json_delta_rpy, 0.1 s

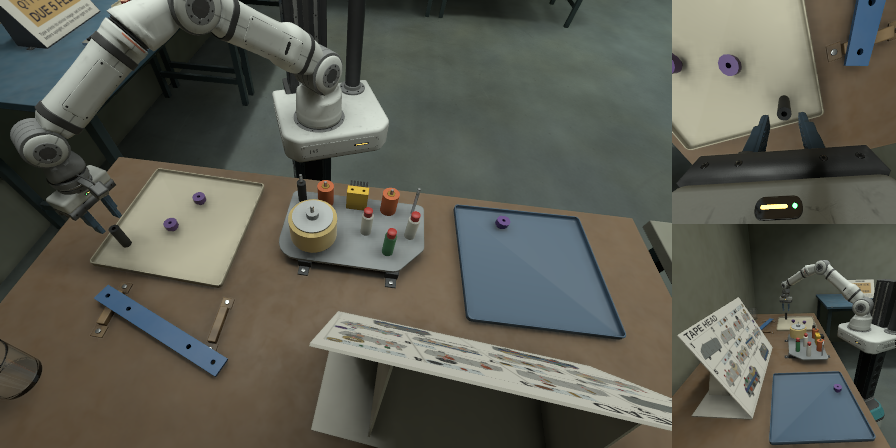R 389 -574 102, 0 0 -100, 81 -59 0, 40. Base. Camera 980 -186 721, -59 16 -79, 24 97 2

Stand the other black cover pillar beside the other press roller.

{"arm": {"rotation": {"roll": 0.2, "pitch": 0.0, "yaw": -0.1}}}
